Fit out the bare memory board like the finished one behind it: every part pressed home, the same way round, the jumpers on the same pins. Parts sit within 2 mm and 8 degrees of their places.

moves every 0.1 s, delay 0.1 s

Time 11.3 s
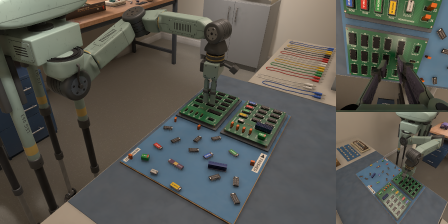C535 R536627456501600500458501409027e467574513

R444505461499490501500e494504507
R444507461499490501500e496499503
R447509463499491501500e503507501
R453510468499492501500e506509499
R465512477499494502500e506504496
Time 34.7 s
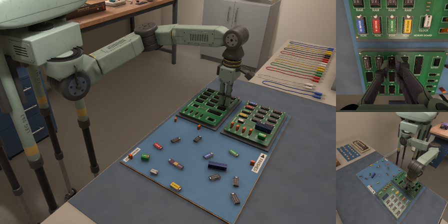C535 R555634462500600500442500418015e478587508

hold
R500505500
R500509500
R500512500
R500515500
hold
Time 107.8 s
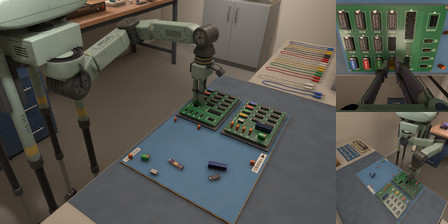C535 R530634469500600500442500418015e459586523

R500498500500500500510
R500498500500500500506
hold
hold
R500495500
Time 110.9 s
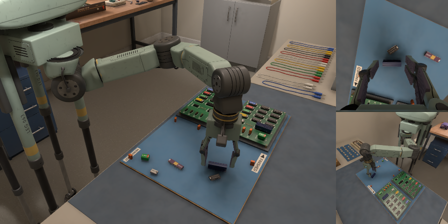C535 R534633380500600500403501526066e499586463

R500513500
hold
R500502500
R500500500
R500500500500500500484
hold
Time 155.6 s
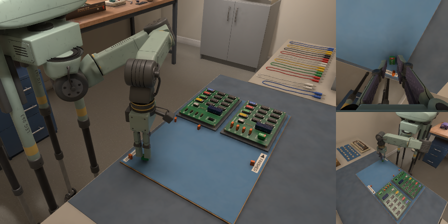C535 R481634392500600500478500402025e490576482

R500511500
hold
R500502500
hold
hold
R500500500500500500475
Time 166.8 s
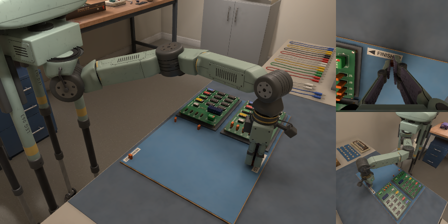C535 R562638387500600500463500407006e501588453

R499479502500499500500
R493476512500492500500
R486482525501483500500
R479486541500473500500
R472488551500466501500
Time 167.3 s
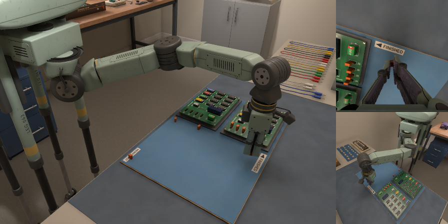C535 R559630392501600500474500403006e499583458

R468490557500462501500
R466493560500460501500
R466495560500461501500e468492559
R467498560500461502500e464493555
R469500556500462502500
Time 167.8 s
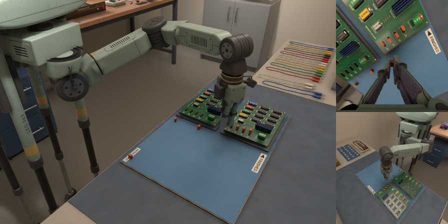C535 R543625421502600500539499408006e486576491

R472503550500466501500
R478506538500474501500
R485508527500482501500
R492506513500491501500
hold
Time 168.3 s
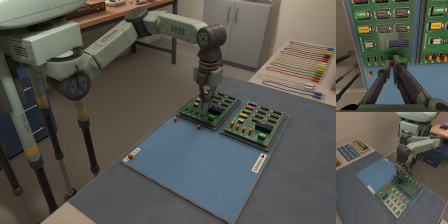C535 R531627444501600500580499440006e469573510

hold
hold
R500505500
R500509500
R500509500
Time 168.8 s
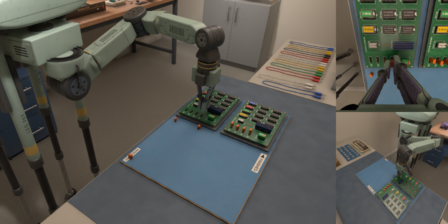C535 R530628445500600500582500442006e469574511

R500506500
R500506500
R500507500
R500505500
hold
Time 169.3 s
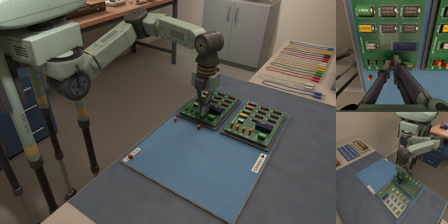C535 R530632445500600500582500442006e469575511

hold
R500502500500500500510
R500502500500500500504
hold
hold
R500493500
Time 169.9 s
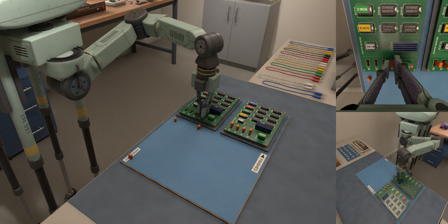C535 R530633445500600500582500442010e469576512

R500482500
R498480492500500500508
R495488479500501500500
R491502469500503500500e516506488
R491515467500503500500e521519489
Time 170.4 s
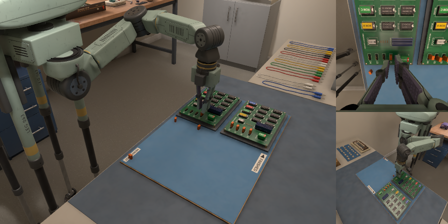C535 R529627441500600500581500442016e470572509

R493517474500502500500e518519491
R496510486
R498502497500501500500
hold
hold
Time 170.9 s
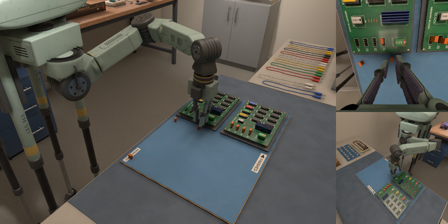C535 R526632430500600500579500439018e476578506

R501509500500501500500
R501516501500503500500
R500516501
R500509500
R500503500
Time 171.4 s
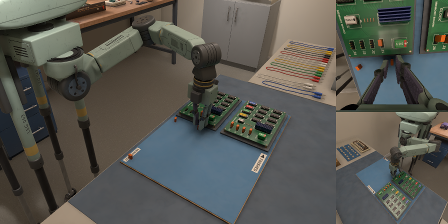C535 R526637431500600500577500437018e477580506

R500501500
hold
hold
R500500500500500500482
hold
hold
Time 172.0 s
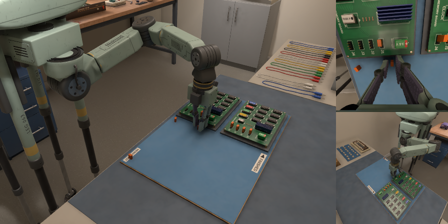C535 R526638431500600500577500437017e477581506

hold
hold
hold
hold
hold
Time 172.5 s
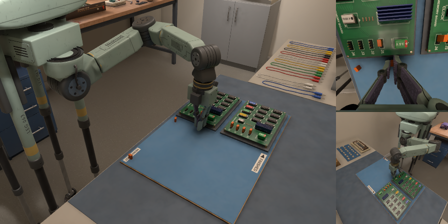C535 R526638431500600500577500437006e477581506

hold
hold
R500481500
R500464503
R498467516500498500500
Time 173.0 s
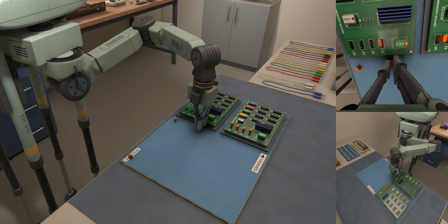C535 R526635431500600500577500437006e476580506

R498483530500496500500
R498497537500495500500
R497503536500495501500
R498504523
R499502509
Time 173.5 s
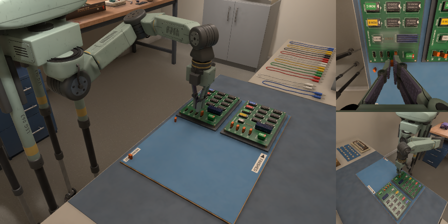C535 R525627445500600500581500442006e467577514

hold
hold
R500505500
R500510500
R500510500
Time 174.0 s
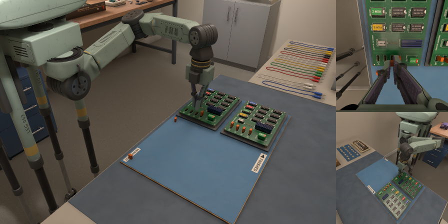C535 R525628447500600500582500442006e466577515

R500507500
R500506500
R500507500
hold
hold
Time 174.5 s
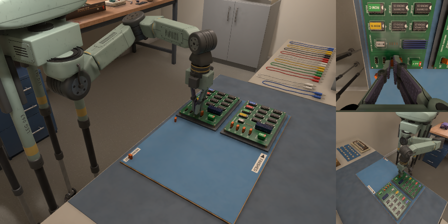C535 R525632447500600500582500442006e466579515

R500501500500500500510
R500501500500500500504
hold
hold
R500498500
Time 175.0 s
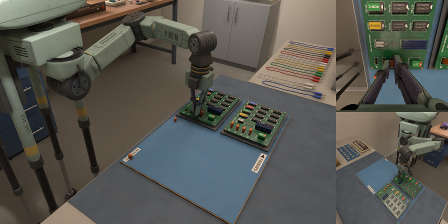C535 R525632447500600500582500442010e466579515

R500489500
R499480499500499500508
R494482498500496500500
R487490497500492500500e494494502
R478499495500487500500e490496506
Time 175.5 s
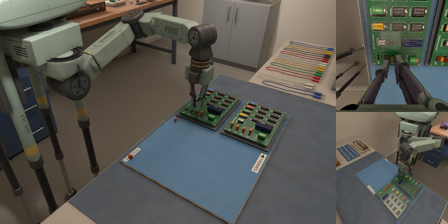C535 R524626446500600500583500444018e465576515

R471504493500483500500
R468508492500481500500
R469511492500482500500
R477513494500486501500
R486512497500491501500
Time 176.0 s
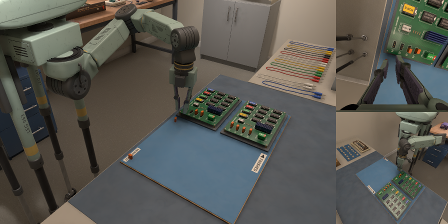C535 R509629443501600500596499471018e459573518

R493507499
hold
R500500499
hold
hold
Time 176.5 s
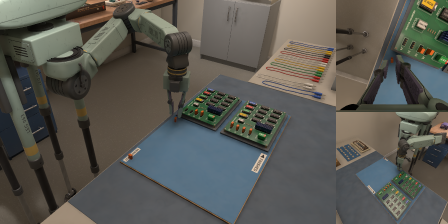C535 R505632442500600500598500479018e457572519

hold
R500508500500501500500
R500516500500502500500
R500515500
R499509500
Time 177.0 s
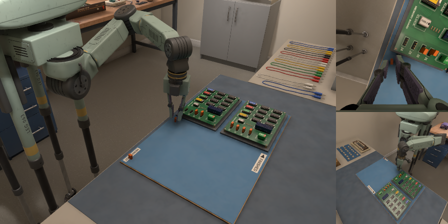C535 R505636442500600500597500477018e458574519

hold
R500501500
hold
hold
R500500500500500500482
hold
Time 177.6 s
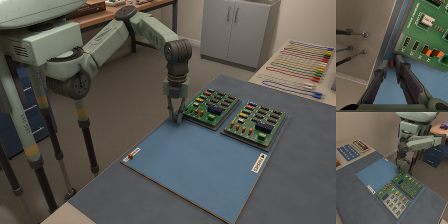C535 R505638442500600500597500477018e458574519

hold
hold
hold
hold
hold
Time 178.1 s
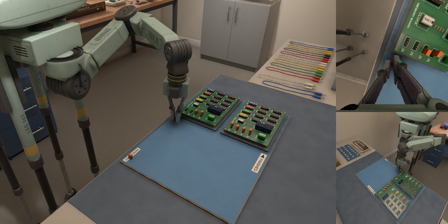C535 R505638442500600500597500477006e458574519

hold
hold
hold
R500482500
R502465501500502500500e499497499
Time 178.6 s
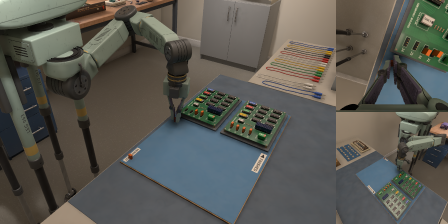C535 R505637442500600500597500477006e458574519

R514467508500511500500e505506500
R527483515500520500500e510514500
R535496518500524500500
R533503517500524500500
R522504512500516500500
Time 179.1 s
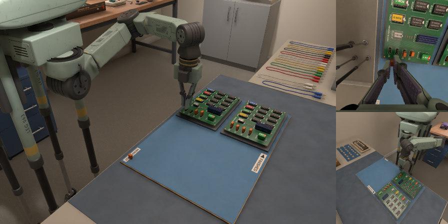C535 R517626448500600500587500451006e461577519

R508502505501506499500
hold
hold
R500506500
R500510500
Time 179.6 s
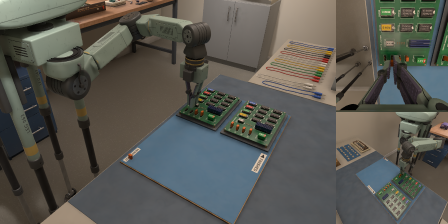C535 R520627450500600500582500443006e463580518

R500510500
R500506500
R500506500
R500507500
R500505500
